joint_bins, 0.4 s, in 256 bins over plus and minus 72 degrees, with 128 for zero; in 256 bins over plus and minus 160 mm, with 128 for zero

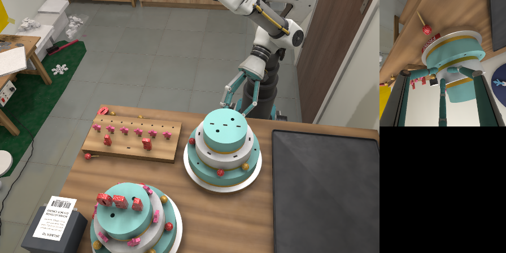R joints 130 4 -121 138 -112 95 -66, 450 -99 928, 75 -31 -59, 66 43 62, 28, tips 0 -21 200, 18 10 200, -18 10 199. Torso joints 270. Base. Camera 1039 -29 1638, -58 -20 -79, -27 96 -4

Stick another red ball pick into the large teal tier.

129 129 134 129 135 130 134 41 128 128 128 128 128 128 128 128 128 128 128 128 128
